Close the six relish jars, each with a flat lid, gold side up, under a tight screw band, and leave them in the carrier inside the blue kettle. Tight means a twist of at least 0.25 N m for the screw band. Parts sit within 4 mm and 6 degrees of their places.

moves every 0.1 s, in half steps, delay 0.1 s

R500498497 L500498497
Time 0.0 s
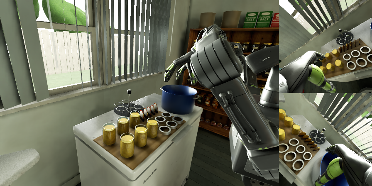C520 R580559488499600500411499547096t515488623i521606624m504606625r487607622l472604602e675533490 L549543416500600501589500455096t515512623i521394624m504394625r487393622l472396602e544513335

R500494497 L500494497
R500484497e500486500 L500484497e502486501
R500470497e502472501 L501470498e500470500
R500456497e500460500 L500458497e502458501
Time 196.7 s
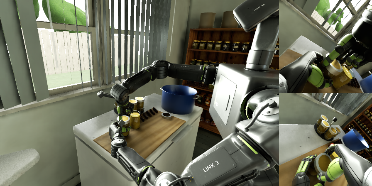C520 R482606433500600501519499598065t517506624i523586625m506586625r490543556l478542551e532539456 L482617433546521587588500453062t514491624i521415625m504414626r487414622l472417609e529597321

R502468501502506501500t501533495m500487498 L500496490t501517499i500485500m500482499r500483499l500486497
R501440498500502500500t498533495i499484499e502456497 L498496486t501513500i500486500r500488499
R503412500500496500500t496533495e506420495 L495494484t501507500i500490499m500492500r500494499l501492497
R504392501500494500500t496532495m501487498e512408494 L495492484t500500501i500500499m500502500r500501500l500496498
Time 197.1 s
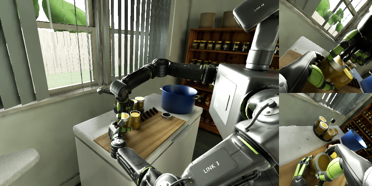C520 R482599434500600501521499598064t522507625i522586625m505585625r490543556l478542551e533534457 L482616431545521587589500454092t515506624i521400626m504398625r487399622l472404607e529597319

R503382502500490500500e520404492 L496492485t500498500
R503378512500480500500t498531496i500485499e532396496 L497494488i500501499
R501382526500468500500e541410512 L497496490i500498499
R502404551500462500500t499529496e548440540 L499496494
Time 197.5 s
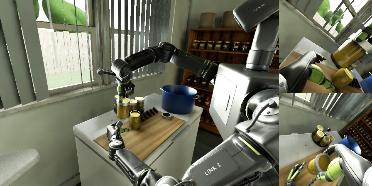C520 R482572436499600501508499600065t517507625i523586625m506586626r490543556l478542551e540507458 L480615428545521587589500454090t515507624i521404627m504400625r488400622l473403606e528596317

R502434576500458500500i499486499m500487498e553468563 Li500496498
R500462602500458500500t500531496i498485499m500486498e558488579
R499480618500458500500t501532495m500486497
R500488623500456500500m500485497
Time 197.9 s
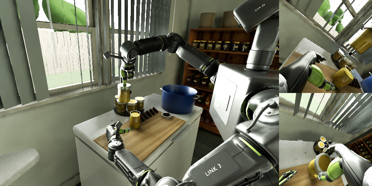C520 R482560451499600500481499598065t516507625i524586625m506587626r490543556l478542551e550503469 L480615427545521587589500454088t515506624i520405627m504400625r488400622l473402606e528596317

R499488620500456500500i499484499
R500488619502456501500t501531496i499485499 L502496497
R500490619502456501500t501530496m500486498
R499494618499458502500
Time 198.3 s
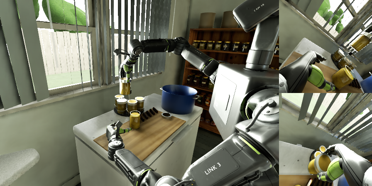C520 R481559482500600500446500584065t516507625i523586625m506587626r490543556l478542551e568510491 L480615428545521587589500454089t515506624i520405627m504400625r488400622l473402606e528596317

R498498619499458502500e548534540
R498500619502456501500t501532495i499484499m500485497e538532530
R498502619502456501500e522534521
R499504618500458503500e503532512
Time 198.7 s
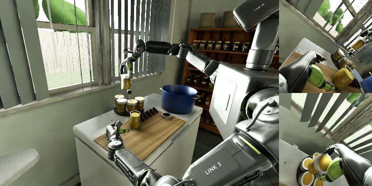C520 R480560505500600500424500565065t516507625i524586625m506587626r490543556l478542551e576516497 L480615428545521587589500454089t515506624i520405627m504400625r488400622l473402606e528596317

R498506612500458503500e486530502
R498528595502456501500t500530496i498485499e471538496
R497554569502458501500e459546492
R497570542500464503500t501529496i498486499m500486498e461550492
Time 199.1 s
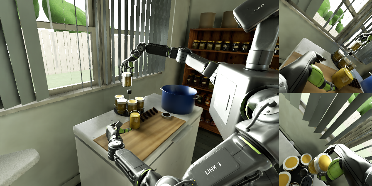C520 R480564530500600500407500538065t515507624i524586625m506587626r490543556l478542551e575523499 L480615428545521587589500454089t515506624i520405627m504400625r488400622l473402606e528596317

R499566519500472503500i499486499e469544492
R502542504502484501500e479530495
R504514498e485516497
R504498495e491502496
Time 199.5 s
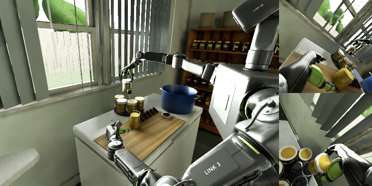C520 R479578537500600500402500518065t515507624i523586625m506587626r490543556l478542551e569532498 L480615428545521587589500454089t515506624i520405627m504400625r488400622l473402606e528596317

hold
hold
hold
hold
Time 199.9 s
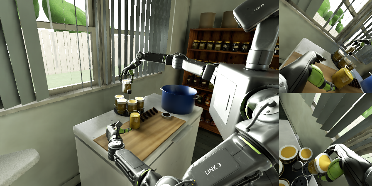C520 R479579537500600500402500517065t515507624i524586625m506587626r490543556l478542551e569532498 L480615427545521587589500454089t515506624i520405627m504400625r488400622l473402606e528596317

hold
hold
hold
hold
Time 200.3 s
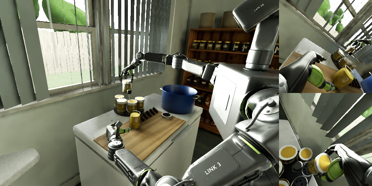C520 R479579537500600500402500517065t515507624i524586625m506587626r490543556l478542551e569532498 L480615428545521587589500454089t515506624i520405627m504400625r488400622l473402606e528596317

R505492494
hold
hold
hold
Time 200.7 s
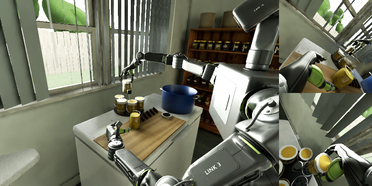C520 R479579537500600500402500518065t515507624i524586625m506587626r490543556l478542551e570532498 L480615428545521587589500454089t515506624i520405627m504400625r488400622l473402606e528596317

hold
R505502494500500503500
R505512494
R506536495500500503500
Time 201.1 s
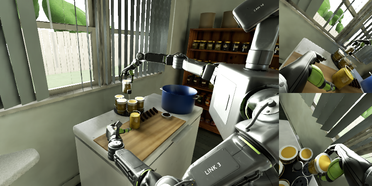C520 R479580537499600500402499518065t515507624i524586625m506587626r490543556l478542551e570532498 L480615427545521587589500454089t515506624i520405627m504400625r488400622l473402606e528596317

R504556495
R504568495500500503500t503528496
R502568494
R504558495
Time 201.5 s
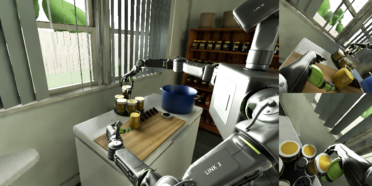C520 R479594537497600500402497517065t516507624i524586625m506587626r490543556l478542551e572538499 L480615428545521587589500454089t515506624i520405627m504400625r488400622l473402606e528596317

R502542497t501525497i498488499m500488498
R502534497t500522498i498489499m501490498
R504532495t500516499i499492500m500492499
R504520495t500505500i500497500m500497500
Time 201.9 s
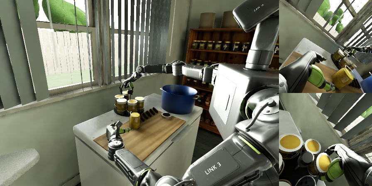C520 R479606537497600500402497517065t516506624i523587625m506587626r490543556l478542551e571545499 L480615428545521587589500454089t515506624i520405627m504400625r488400622l473402606e528596317

R504508495t500498500i501501500m500501500e488502496
R504500495t500497500i500504500m500504500
R505500496t500493500i500507500m500507500r500499501l500499501
Ri500507500m500507500r500500503
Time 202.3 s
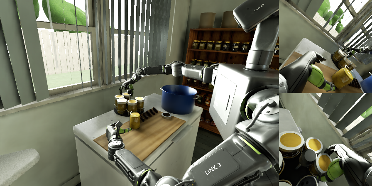C520 R479607536497600500402497517073t516503624i524591625m506591626r490543556l478542551e570545498 L480615427545521587589500454089t515506624i520405627m504400625r488400622l473402606e528596317

Rt499497500i500502500m500503500r500499504l501498505
Rt499501500m500499500r500497505l501499504
Rr500498506l501499506
Rm500500499r500499506l501499505
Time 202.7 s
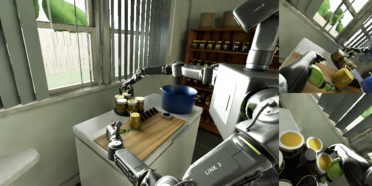C520 R480608537497600500402497517078t515500624i524593625m506593626r490540562l478540556e570545498 L480615428545521587589500454089t515506624i520405627m504400625r488400622l473402606e528596317

R501490496m500500499r500501503
R502482497r500500502l500500502
R504464495501498498500
R505446489501496498500t500506500i500494500m500494500
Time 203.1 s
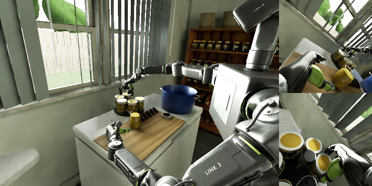C520 R479605537497600500402497517078t515500624i524593625m506593625r490540566l479539560e570544498 L480615428545521587589500454089t515506624i520405627m504400625r488400622l473402606e528596317

R510428473500494500500t500502500i500499500m500499500
R517416456500490500500t500509500i500496500m500495500r500500499l501500499
R524416436500486500500t500504500i500496500m500495500r501500500l501500500
R529424420498482499500t500511500i500488500m500488500r500500501
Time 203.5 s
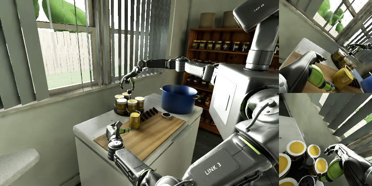C520 R482588528497600501401497510066t515507624i524588625m506588625r490540566l479539559e579536502 L480615428545521587589500454089t515506624i520405627m504400625r488400622l473402606e528596317

R534444406500480497500t500511500i500488500m500488500r500500501e548476512
R536464395500480497500t500511500i500488500m500488500e545480510
R538482389498480499500t500510500i500488500m500488500
R539496388498480499500t500509500i500488500m500489500
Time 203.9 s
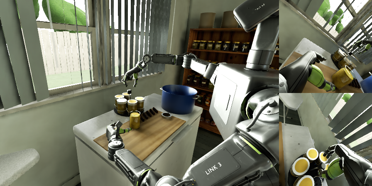C520 R490579506498600501400498495039t515519625i524574626m506573625r490540566l479539560e590532505 L480615427545521587589500454089t515506624i520405627m504400625r488400622l473402606e528596317

R539508388497480498500t500509500i500495500m500496500
R537520391496478499500t500503500i500495500m500496500
R534544406488478503500t500504500m500497500
R529566422479478505500t500504499i500496500m500498500r500500499
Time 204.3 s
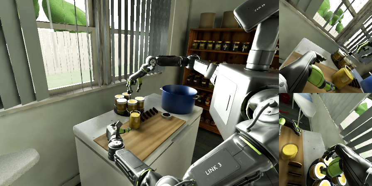C520 R497583486498600498402497481026t515526625i524566626m506567625r490540566l479539560e595533506 L480615427545521587589500454089t515506624i520405627m504400625r488400622l473402606e528596317

R526584437473480507500t501513497i499493498m500494498r500500497l500500498
R522588449471482509500t500503499i500498499m500499500r500500499l500500499e507528500
R516576465480486508500t500507498i500496499m500496499r500500498l500500498e497520500
R508558479486492505500t499495501i501504501m500502501r500500502l500500501
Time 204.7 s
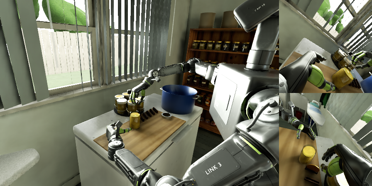C520 R502603472494597478406487467014t516534623i523561624m506563624r490540565l479539558e598540507 L480615428545521587589500454089t515506624i520405627m504400625r488400622l473402606e528596317

R504538488
R504520495t499495502
R502506497
hold
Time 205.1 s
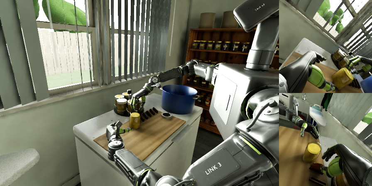C520 R502609471493597475407485467020t515530624i524564625m506564625r490540566l479539559e597542507 L480615427545521587589500454089t515506624i520405627m504400625r488400622l473402606e528596317

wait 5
R500498500
hold
hold
hold
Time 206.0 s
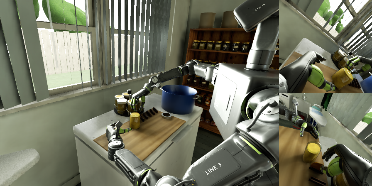C520 R502609471493597475407485467020t515529625i524564625m506564625r490540566l479539559e597542507 L480615427545521587589500454089t515506624i520405627m504400625r488400622l473402606e528596317

R502508497t500501500i500498500m500499500
R504518498t500503500i500496500m500496500
R504522498t501506499i499498500m500499500r500500499
R502520497t500506500i500496500m500496500
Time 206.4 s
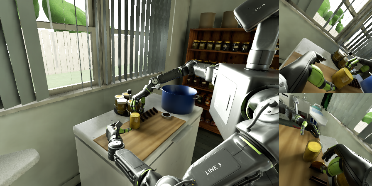C520 R502612471493597475407485467016t515531625i524562625m506562625r490540566l479539559e597543507 L480615427545521587589500454089t515506624i520405627m504400625r488400622l473402606e528596317

R502512497i500496500m500496500
Rt500503500i500495500
R501498498502500501500t500505500i500495500m500495500
Rt500505500i500495500m500496500r500500501
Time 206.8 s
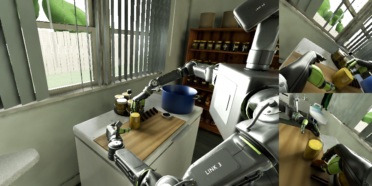C520 R502614471493597475407485467006t515536624i524557625m506558625r490540566l479539559e596544507 L480615428545521587589500454089t515506624i520405627m504400625r488400622l473402606e528596317

Ri500495500m500496500
Rt500503500m500495500
Rt500500499i500500499m500495500
Rt500507498i499497499m500499499r500500499
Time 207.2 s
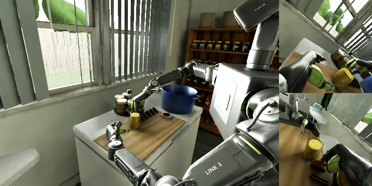C520 R502614472493597476407485467000t515539625i524554626m506554626r490540566l479539559e596544506 L480615427545521587589500454089t515506624i520405627m504400625r488400622l473402606e528596317

R502498497t501513496i499495498m500498498r500500497l500500498
Rt501517494i498493498m500497497l501500497
Rt501514495m499495497r500500497
R502492497i498492497m499494497r500500497l501501497
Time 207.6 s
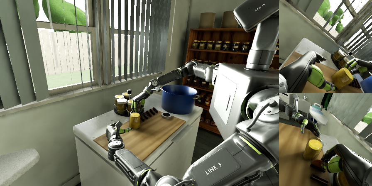C520 R502614471493597476407485467000t515541624i524554626m507554625r490540564l479539557e596544507 L480615427545521587589500454089t515506624i520405627m504400625r488400622l473402606e528596317

R501482496r500500497
R501468496r500500497l500500498
R502456497503496500500r500500497l500500498
R504448491513482499500
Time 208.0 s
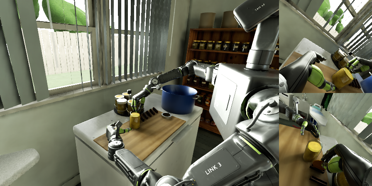C520 R502609471493597476407485466000t515541624i524554626m506554625r490540560l479540554e597542507 L480615428545521587589500454089t515506624i520405627m504400625r488400622l473402606e528596317

R506442482524466500500r500501497l500501498
R506440475534452500500e472474494
R507440470542442501500e463466493
R508442469544438500500t502513495r499501499l500501499
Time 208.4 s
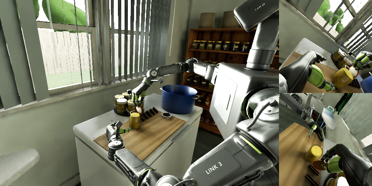C520 R503598468497600495421494439000t515541624i524554626m506554625r490541557l479541552e595539506 L480615427545521587589500454089t515506624i520405627m504400625r488400622l473402606e528596317

R512444469543440499500
R513446468543440499500
R514452463544440500500r500501499l500501499
R518466454544440500500
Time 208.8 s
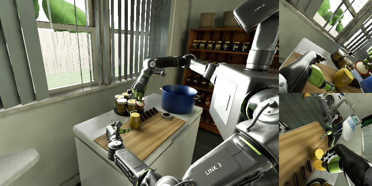C520 R506585462490595529461523411000t515541624i524554626m506554625r490542557l478542552e584531503 L480615427545521587589500454089t515506624i520405627m504400625r488400622l473402606e528596317

R523480445543440499500e449468478
R526494440544440497500e447464474
R529504440543440499500
R528514444543440499500
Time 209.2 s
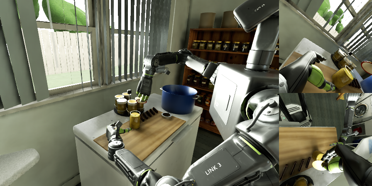C520 R510583451472582551503553415000t515541624i524554626m506554625r490542556l478542551e573524498 L480615427545521587589500454089t515506624i520405627m504400625r488400622l473402606e528596317

R526524447543440499500
R525536452543440499500
R523540458540442499500
R519540467534450500500e446496458
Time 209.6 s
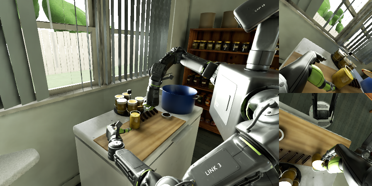C520 R514590441447564556535576446000t515541624i524554626m506554625r490542556l478542551e560521489 L480615427545521587589500454089t515506624i520405627m504400625r488400622l473402606e528596317

R515534476526464499500
R509522487513480499500
R504512495504492501500
R504504498
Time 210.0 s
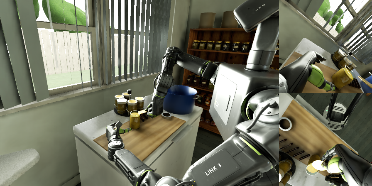C520 R515595438437557553543582463000t515541624i524554626m506554625r490542556l478542551e554522485 L480615427545521587589500454089t515506624i520405627m504400625r488400622l473402606e528596317

hold
hold
R501498498
hold
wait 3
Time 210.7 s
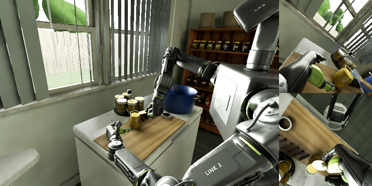C520 R516595438437557553543582463000t515541624i524554626m506554625r490542556l478542551e554522485 L480615427545521587589500454089t515506624i520405627m504400625r488400622l473402606e528596317

R487496511497502498500
R471496523494502495500
R457498535490502493500
R453500540489502492500
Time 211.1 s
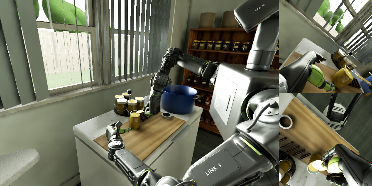C520 R510596443440561551546579459000t515541624i524554626m506554625r490542556l478542551e557523488 L480615427545521587589500454089t515506624i520405627m504400625r488400622l473402606e528596317

R460504535
R470508525498500499500
R483510513
R496508502500500500500
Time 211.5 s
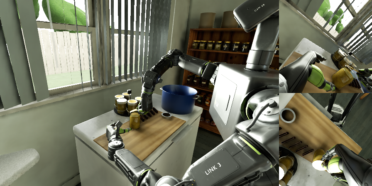C520 R503598449442565549548576456000t515541624i524554626m506554625r490542556l478542551e559525490 L480615428545521587589500454089t515506624i520405627m504400625r488400622l473402606e528596317

R501502498
Rt502510497i498494498m500495498r500501500
Rt501503499i499498499m500498499
Rt500499500i500501500m500501500r500499500
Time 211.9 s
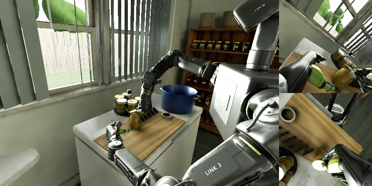C520 R503598449442565549548576456000t515541624i524554626m506554625r490542556l478542551e559526490 L480615427545521587589500454089t515506624i520405627m504400625r488400622l473402606e528596317

Rt500497500i500503500m500504500r500499500
Rt500495500i500505500m500506500
Rt500492500i500508500m500508500r500499504l501498502
Rt500494500i500506500m500504500l501497504
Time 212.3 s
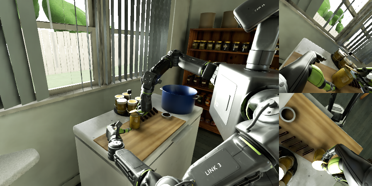C520 R503598449442565549547576456006t515537625i524557626m506559625r490542556l478542551e559526490 L480615427545521587589500454089t515506624i520405627m504400625r488400622l473402606e528596317

Ri500503500m500501500r500499507l500498504
Rl500499503
Rr500500504
Rr500500502l500500502
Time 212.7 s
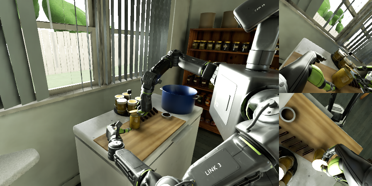C520 R503598449442565549547576456014t515532624i524562626m506561625r490540563l478540555e559526490 L480615427545521587589500454089t515506624i520405627m504400625r488400622l473402606e528596317

Rr500500502
Rr500500502l500500502
hold
R505498496l500500502
R507498493
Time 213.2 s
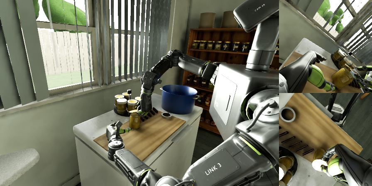C520 R503598449442565549547576456014t515532624i524562626m506561625r490540566l478539558e559526490 L480615427545521587589500454089t515506624i520405627m504400625r488400622l473402606e528596317

R511500491l501500501
R515500486t500497500i500503500m500504500
R521500485e496492495
R528498488498498496500t500495500i500505500m500505500e505496504
